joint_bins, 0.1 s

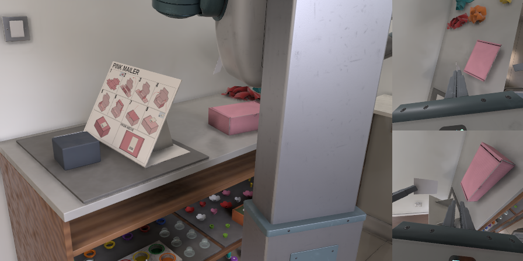R joints 70 76 -114 128 -65 -12 -144, 498 -225 1042, 57 72 -39, -25 -30 -92, 13. L joints 104 6 -104 108 -114 79 -120, 621 -84 1184, 56 -4 -83, -61 -69 -38, 0. Torso joints 873. Base. Camera -739 435 1381, 90 -27 -35, -28 -96 2

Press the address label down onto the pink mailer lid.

142 123 119 123 134 135 122 26 124 125 124 125 119 122 122 0 128 128 128 128
